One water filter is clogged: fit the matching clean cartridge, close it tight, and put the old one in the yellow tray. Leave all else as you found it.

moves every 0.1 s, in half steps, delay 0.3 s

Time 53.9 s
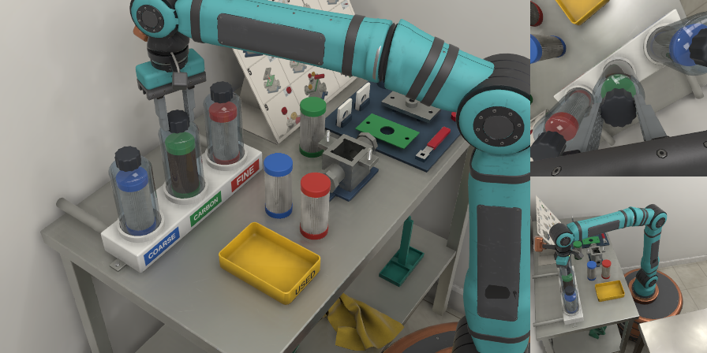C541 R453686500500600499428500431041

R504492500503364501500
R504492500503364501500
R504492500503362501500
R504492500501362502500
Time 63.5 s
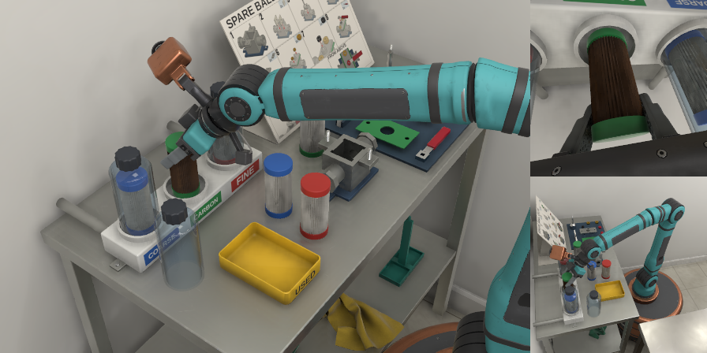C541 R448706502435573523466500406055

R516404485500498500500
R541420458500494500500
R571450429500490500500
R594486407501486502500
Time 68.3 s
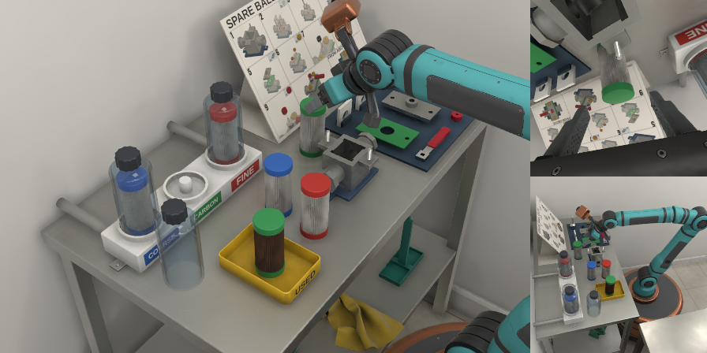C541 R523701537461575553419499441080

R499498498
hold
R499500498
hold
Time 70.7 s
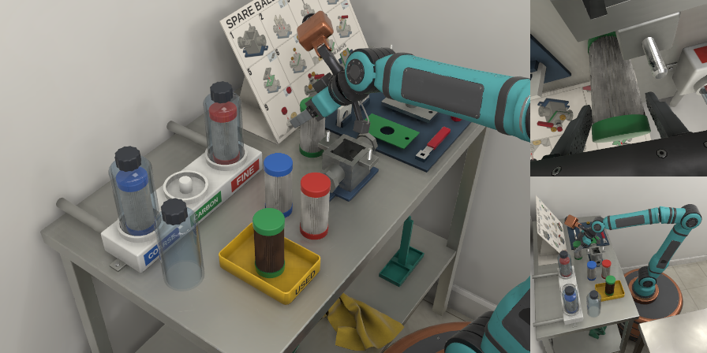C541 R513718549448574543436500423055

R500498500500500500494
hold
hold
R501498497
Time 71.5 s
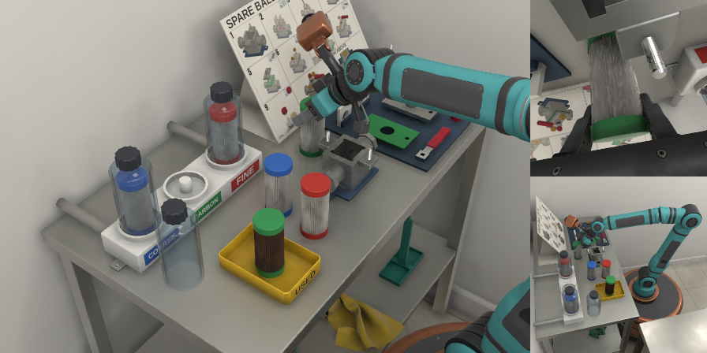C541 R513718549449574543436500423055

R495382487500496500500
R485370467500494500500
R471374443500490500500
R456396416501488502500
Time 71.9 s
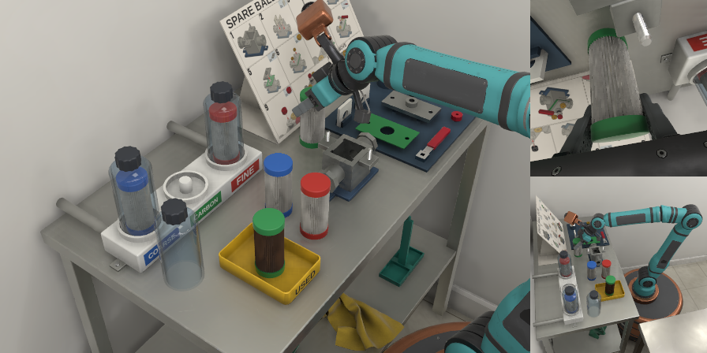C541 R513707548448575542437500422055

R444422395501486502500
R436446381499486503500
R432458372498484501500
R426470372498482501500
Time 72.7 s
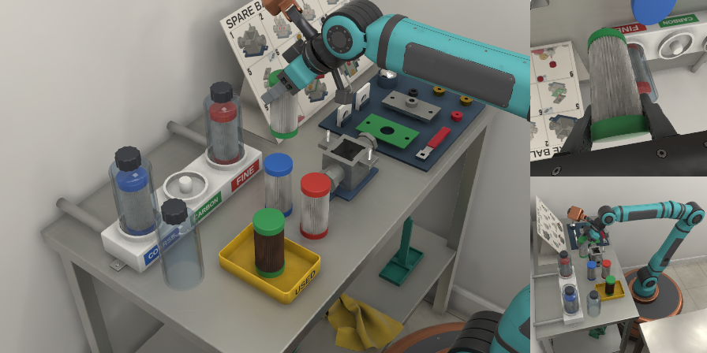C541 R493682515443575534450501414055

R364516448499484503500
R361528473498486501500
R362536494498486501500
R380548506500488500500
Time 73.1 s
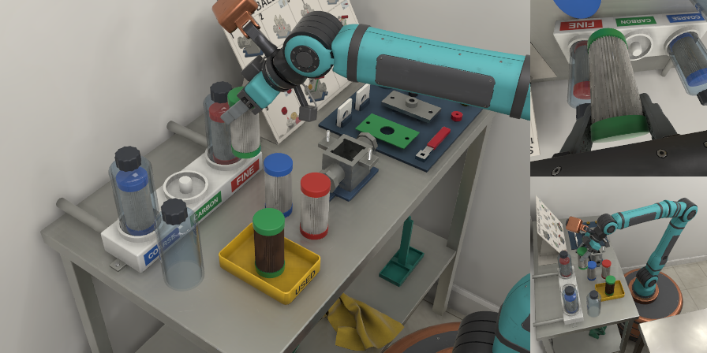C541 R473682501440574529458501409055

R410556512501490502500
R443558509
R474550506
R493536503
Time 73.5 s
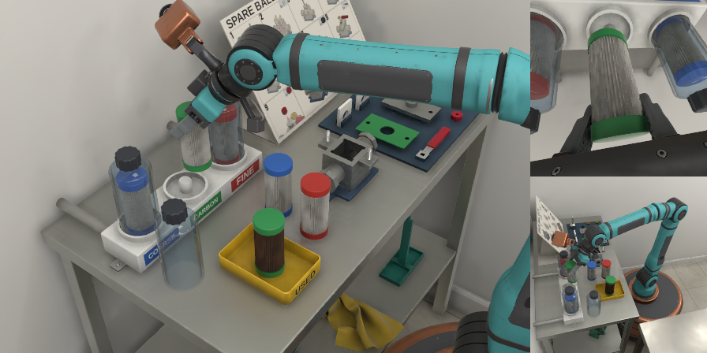C541 R451690501438575524465501406055

hold
R504506500
hold
hold
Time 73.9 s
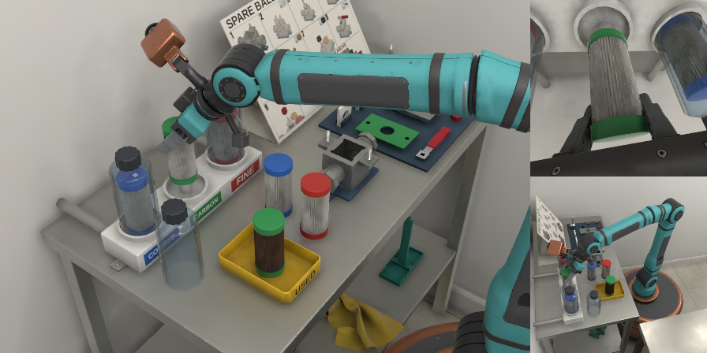C541 R447698502437574523466500406055

hold
R502496499
hold
R502494499
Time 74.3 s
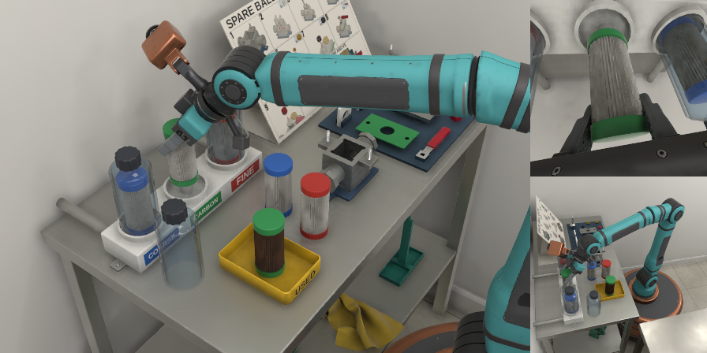C541 R447698502437574523466500406055

hold
hold
hold
R504498500
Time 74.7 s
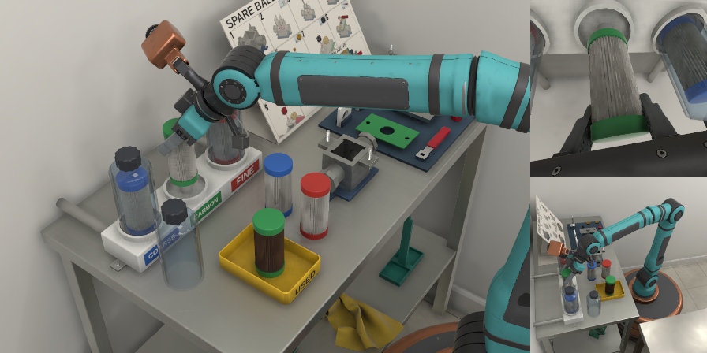C541 R447698502437574523466500406055

R504500500
R506502500
R506506500
R504508500
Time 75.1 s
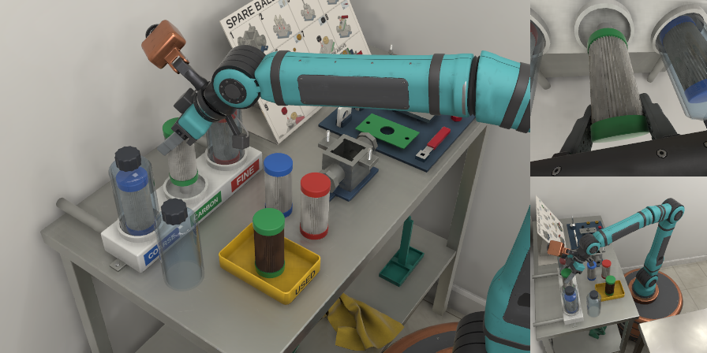C541 R447698502437574523466500406055

R502510499
R502510499
R502510499
R504510499
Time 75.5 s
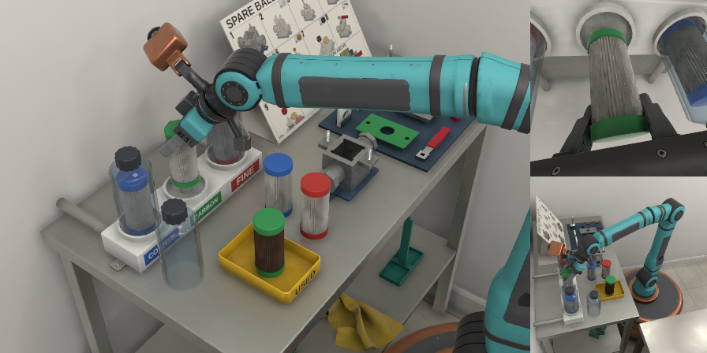C541 R448700502437574523466500406055

R504510499
R504510499
R502510499
R502510499
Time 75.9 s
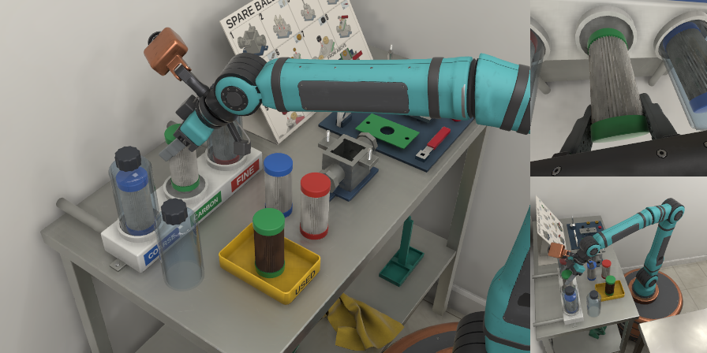C541 R448702502437574523466500406055

R502510499
R504510499
R504510500
R503508501
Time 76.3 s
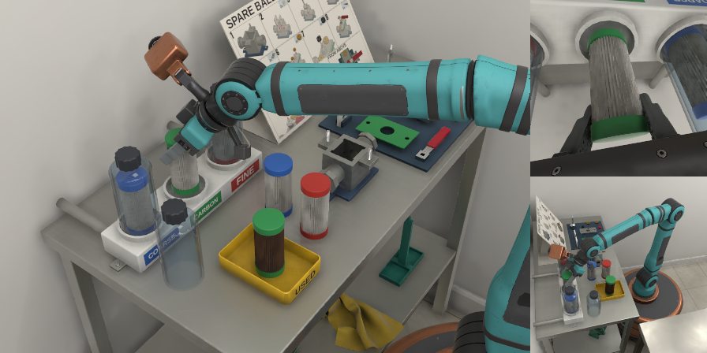C541 R448704502437574523466500406055

R503504501
hold
hold
R502496499
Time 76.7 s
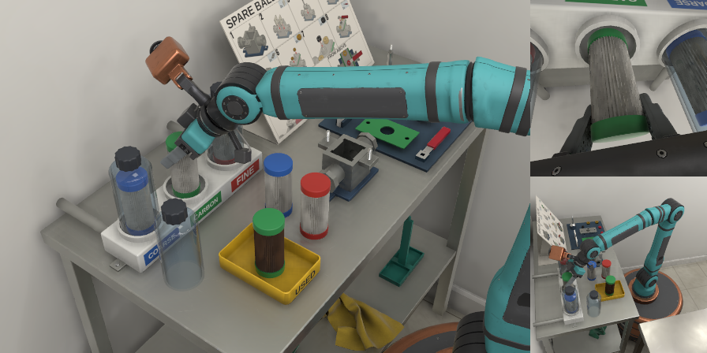C541 R448706502437574523466500406055

hold
hold
hold
R504498499500500500520
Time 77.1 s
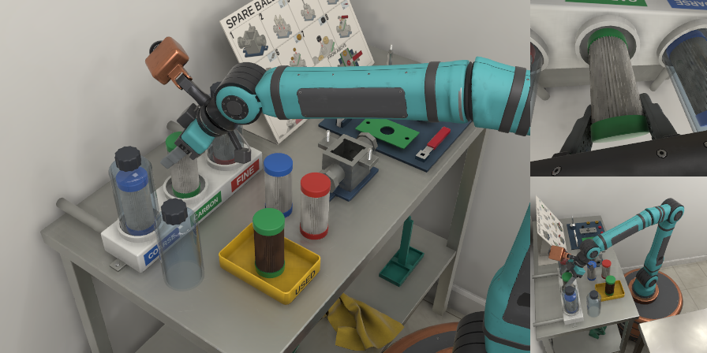C541 R448706502437574523466500406055

hold
hold
hold
R507490497
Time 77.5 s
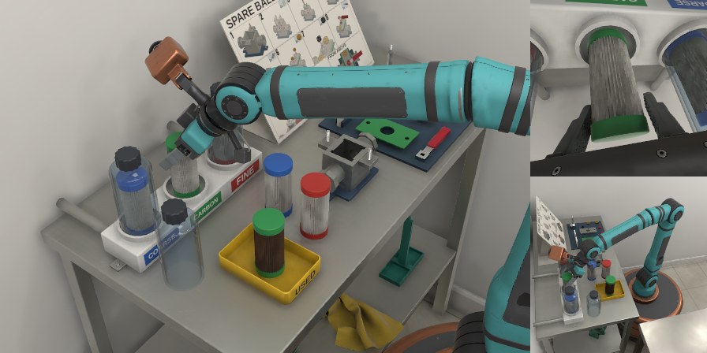C541 R448706502437574523466500406075

R525472492
R544448481499498496500
R563426464494494485500
R569416445492488473500
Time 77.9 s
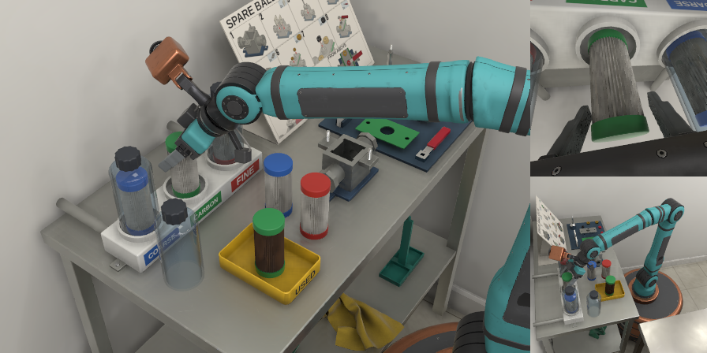C541 R449705502437575523466500406075

R557418422489484461500
R539430403486480454500
R514448389487480449500
R494464382488480447500
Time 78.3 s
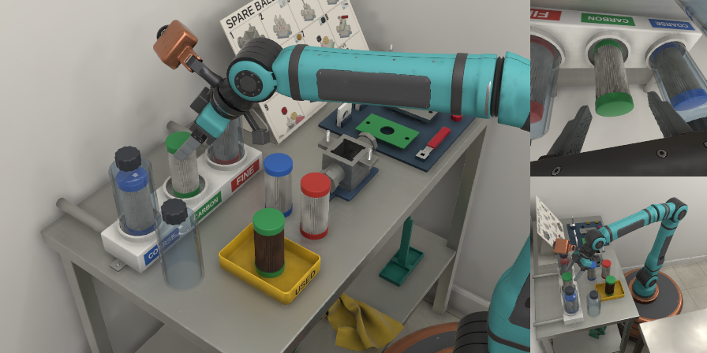C541 R459692493446583517471501404075

R480476377490480446500
R471486378490480448500
R470494385492482454500
R475506403494484462500
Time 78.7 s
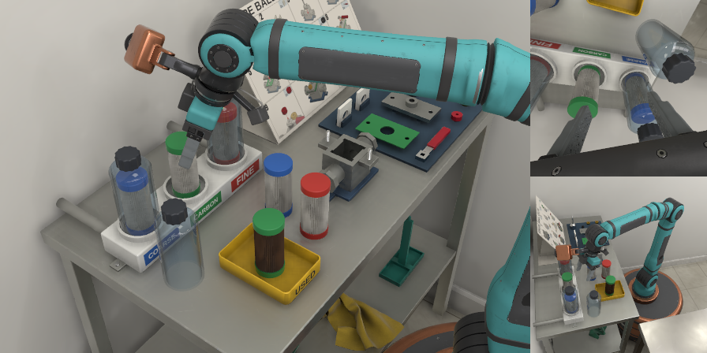C541 R460684474473596505483501401075

R484524433496488474500
R494532464498494484500
R500524485
R500510496499500496500
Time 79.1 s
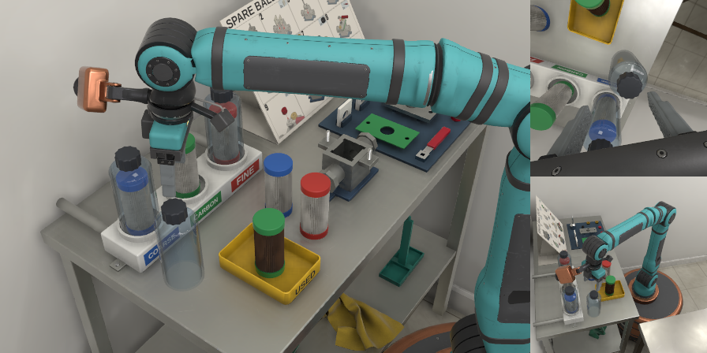C541 R455685457496600501493500400075

hold
hold
hold
R504518499
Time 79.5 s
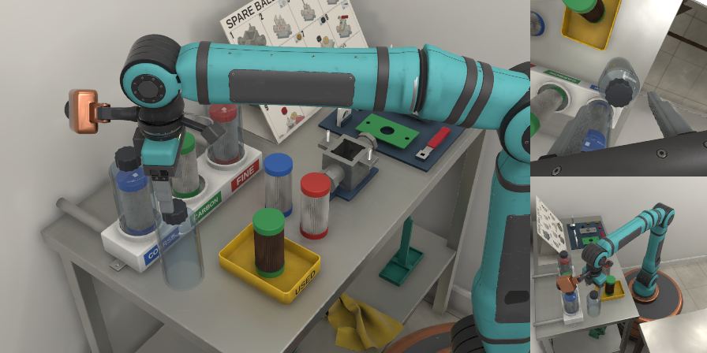C541 R455688455500600500494500400075

R504536499
R502550499
R502548499
R502540499
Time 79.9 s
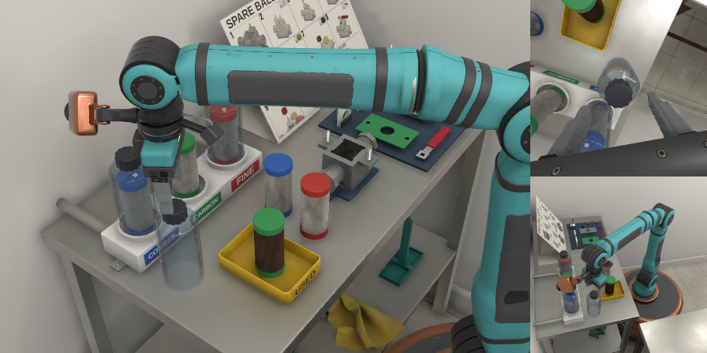C541 R455691455500600500494500400075

R504530499
hold
hold
hold
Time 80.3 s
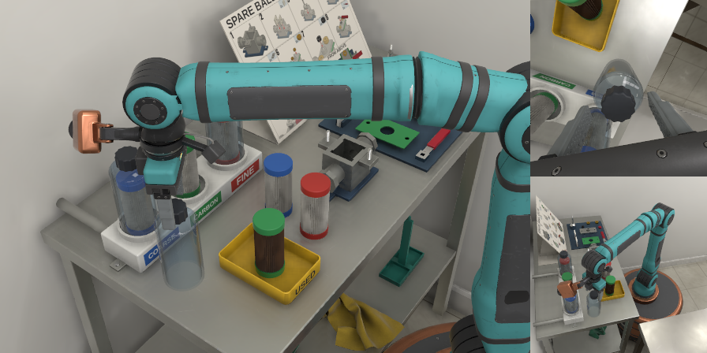C541 R454699455500600500494500400075

hold
hold
R503498501500500500460
R503498501500500500460
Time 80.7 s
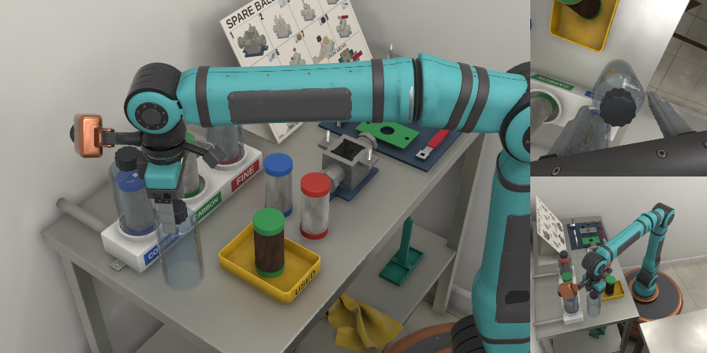C541 R454700455500600500494500400075

R502498499500500500460
R504498499500500500460
R504498499500500500490
R504498499500500500490
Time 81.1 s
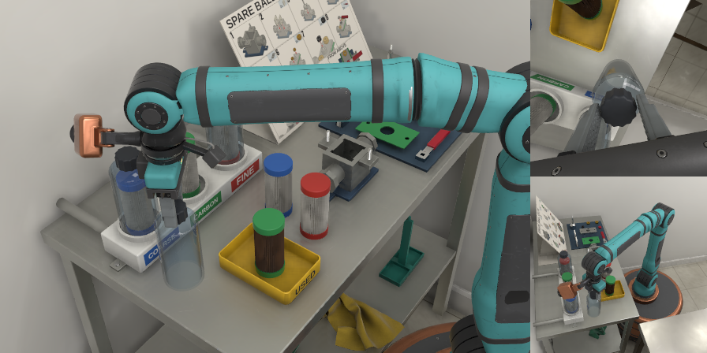C541 R454700455500600500494500400041

R504498499500500500490
hold
hold
hold
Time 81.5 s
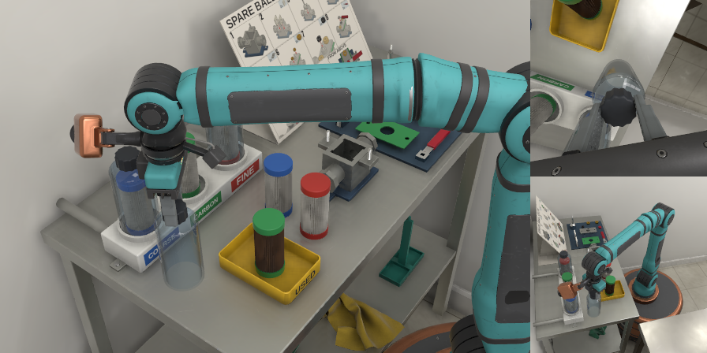C541 R454700455500600500494500400041

hold
R502468499
R502434499500496500500
R503394501500482500500
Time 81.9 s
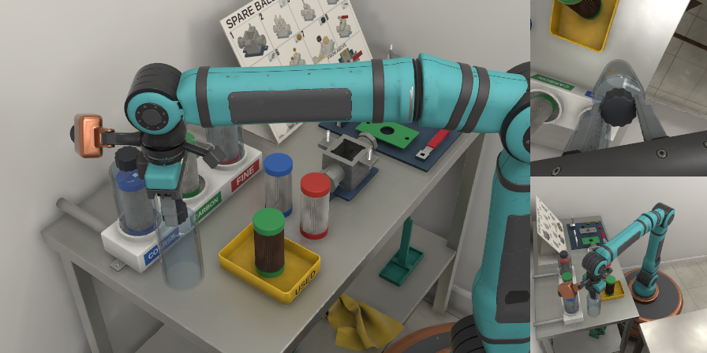C541 R454700455500600500494500400041

R504368500501468502500
R504354499500452500500
R504350500500442500500
R505354507500432500500
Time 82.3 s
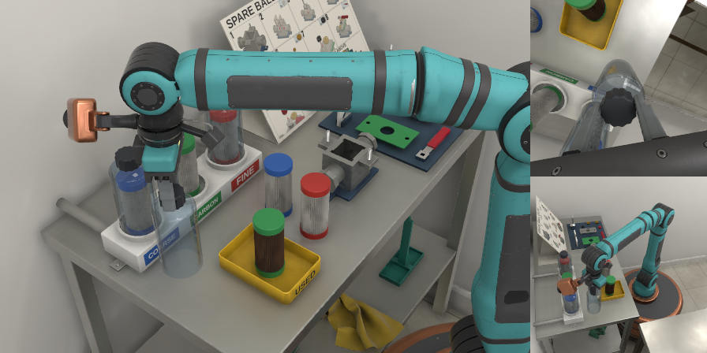C541 R454686455500600500503500400041

R511362522500426500500
R524388555500420500500
R536420591500418500500
R534456620500416500500
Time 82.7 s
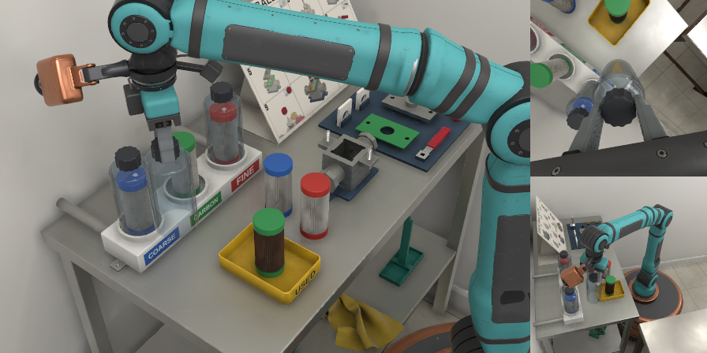C541 R455660456500600500541500409041

R525480634500416500500
R503494632500418500500
R484498622502424499500
R470500604501436497500
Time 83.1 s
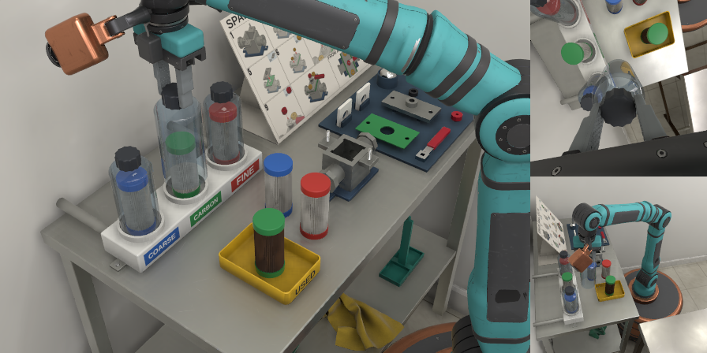C541 R460650474500600500580500440041

R468504588502446499500
R473522567500454500500
R480540547500458500500
R491560525500460500500
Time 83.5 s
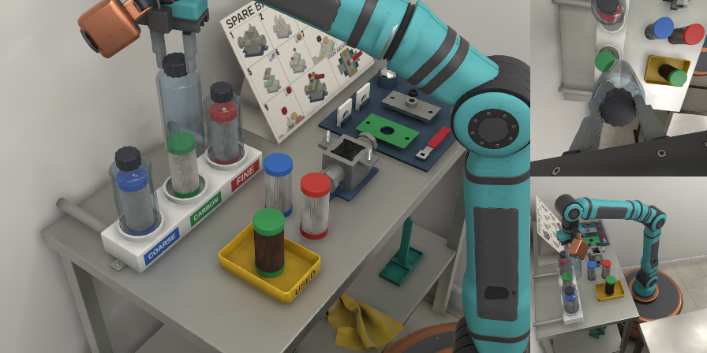C541 R456651494500600500597500477041

R497574510502462499500
R503588503500462500500
R504598499500462500500
R502594499500470500500
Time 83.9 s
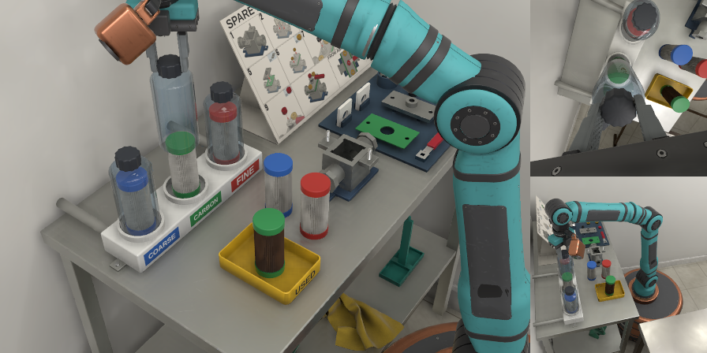C541 R453660500500600500600500503041

R502580499500478500500
R504558499
R504542500
R504522500
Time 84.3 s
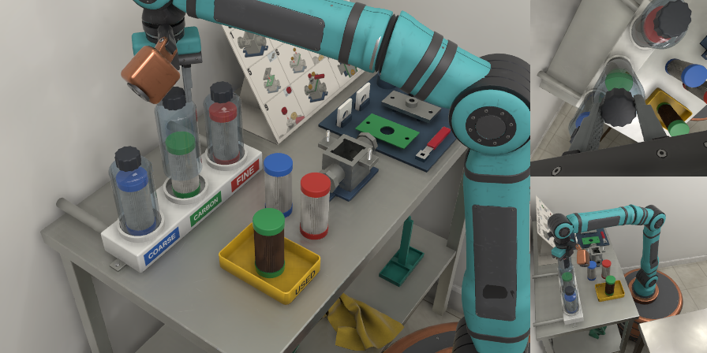C541 R453677500500600500598500522041

hold
hold
R502498499
hold
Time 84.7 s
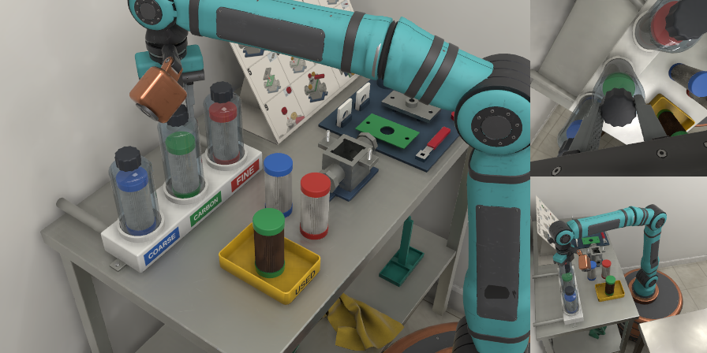C541 R453683500500600500597500524041

hold
hold
hold
R504500499
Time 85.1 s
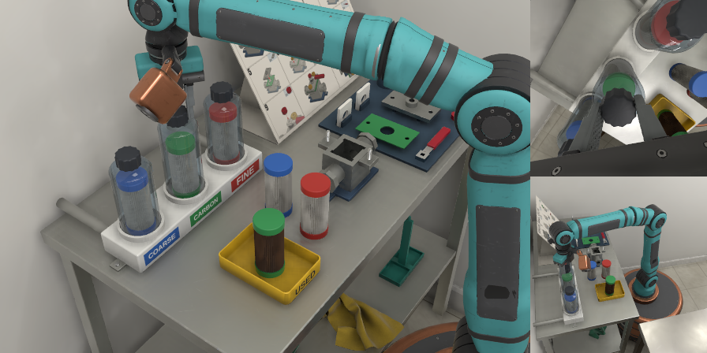C541 R453683500500600500597500524041

R504504500
R504508500
R504508500
R504508499
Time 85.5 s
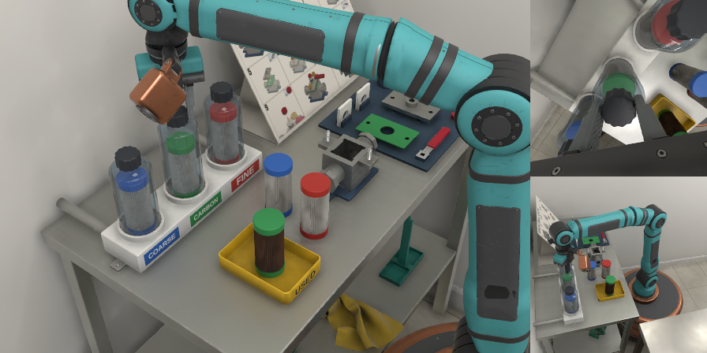C541 R453684500500600500597500524041

R502506499
hold
hold
hold
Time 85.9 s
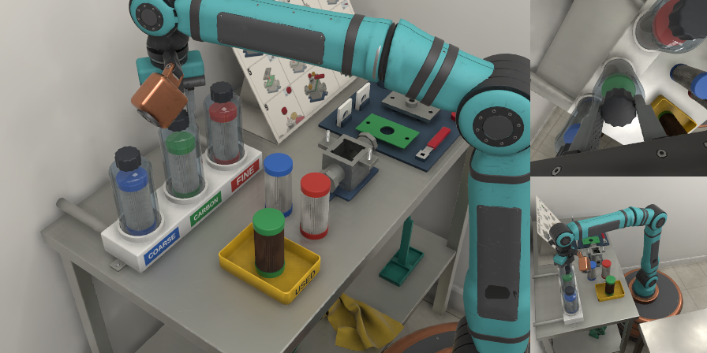C541 R453686500500600500597500524041

hold
R504498499500526500500
R504498499500556500500
R502498499500592500500
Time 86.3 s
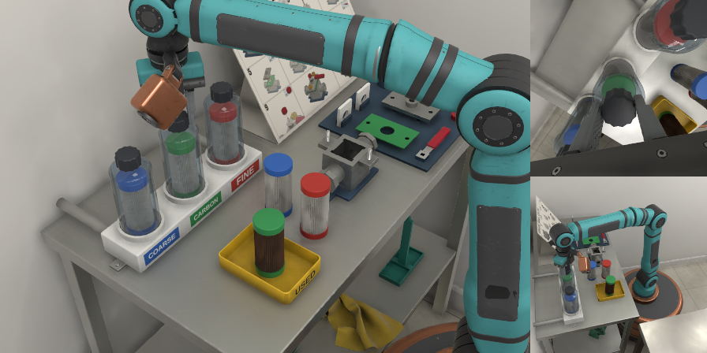C541 R453686500500600500597500524041

R502498499500614500500
R502498499500628500500
R504498500500634500500
R504498500500636500500
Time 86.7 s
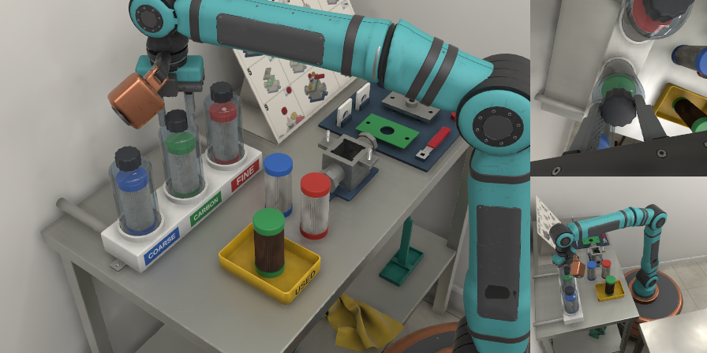C541 R453686500500600500597500478041

R504498500500636500500
R504498499500636500500
R504498499498636501500
R504498499498636501500
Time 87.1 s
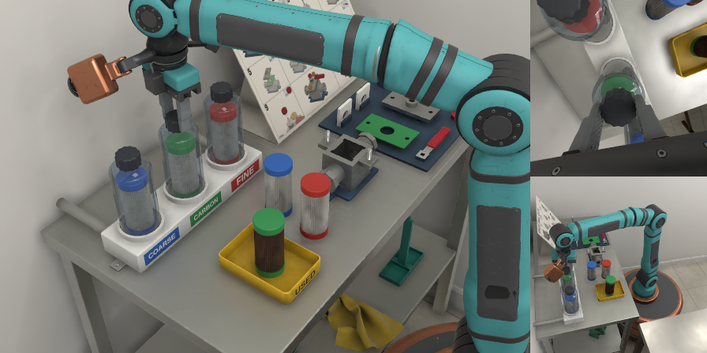C541 R453686500500600500550500413041

R504498499498636501500
R504498499498636501500
R504498499498636501500
R504498499498634501500
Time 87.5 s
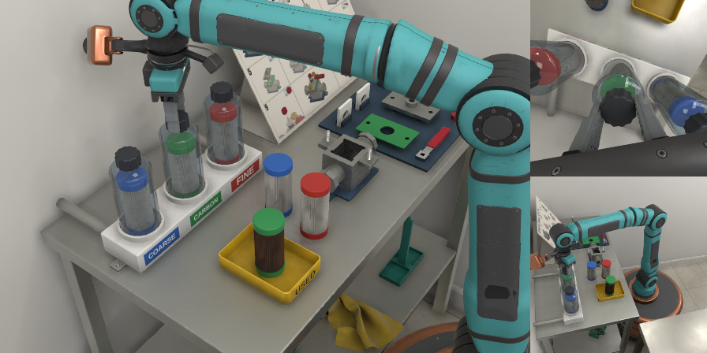C541 R453686500500600500470500405041

R504498499498634501500
R504498499498636501500
R504498499499636503500
R504498499499636503500
